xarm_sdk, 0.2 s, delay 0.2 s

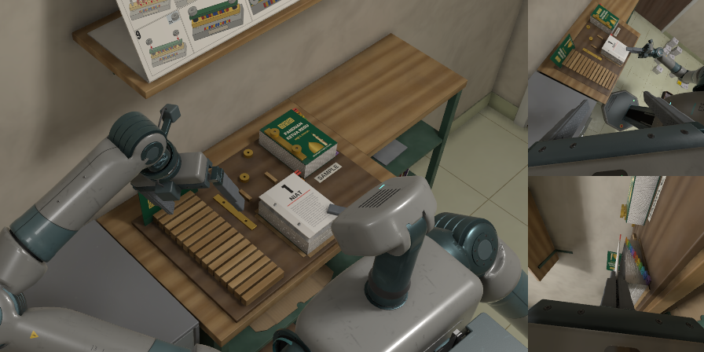R 438 -314 77, 83 55 0, 0 0 -100, 2. L 416 86 418, -4 -45 -89, -74 -59 33, 128. Base. Camera -319 632 1512, 49 -46 -74, -65 -76 5
right.set_servo_cartesian([437.6, -314.3, 76.7, -89.8, 0.2, -56.4])
right.set_gripper_position(16)
left.set_servo_cartesian([415.7, 85.6, 418.4, 159.9, -18.0, -45.0])
left.set_gripper_position(850)
base.move(0.0, 0.0, 0.0)

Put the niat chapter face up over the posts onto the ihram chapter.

right.set_servo_cartesian([437.5, -314.6, 76.9, -89.9, 0.3, -56.4])
right.set_gripper_position(116)
left.set_servo_cartesian([415.8, 85.7, 418.4, 159.9, -17.9, -45.0])
